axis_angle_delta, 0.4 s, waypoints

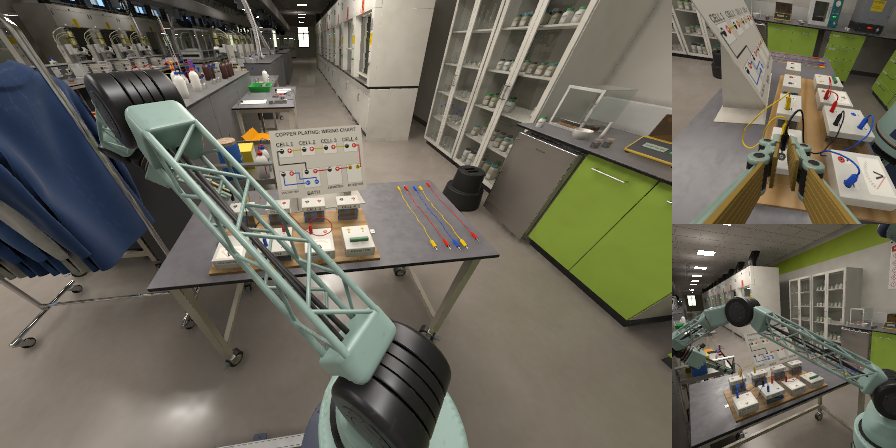R 851 -212 172, -56 -56 -61, -70 71 0, 12. Base. Camera 31 141 645, 46 -62 -63, -80 -60 0

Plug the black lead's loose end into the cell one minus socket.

position: 0.0 0.0 -1.4; rotation: 0.37 0.93 0.04 0.9; gripper: 0.0
base: 0.0 0.0 0.0
